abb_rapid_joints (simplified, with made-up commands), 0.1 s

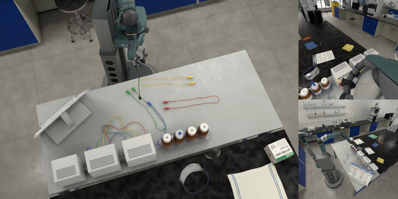R joints 76 -10 95 55 62, 207 -452 572, 58 -16 -80, -52 -82 -22, 2, tips 17 34 106, 19 56 107, 6 46 62. Torso joints 661. Base. Camera 350 -1264 1943, -6 41 -91, 100 9 -3
MoveAbsJ [76.4,-10.1,95.2,54.9,61.6], v10, fine, tool0;
g_MoveTo 1.6;
Set_thumb [17.2,34.4,105.9];
Set_index [18.9,56.4,107.4];
Set_middle [6.5,45.6,62.1];
Set_torso [661.3];
Set_base [0.0,0.0,0.0];

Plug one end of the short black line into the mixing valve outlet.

MoveAbsJ [76.6,-10.1,95.2,55.0,61.3], v10, fine, tool0;
g_MoveTo 0.0;
Set_thumb [20.2,50.9,96.4];
Set_index [21.9,40.9,97.9];
Set_middle [6.5,44.8,62.6];
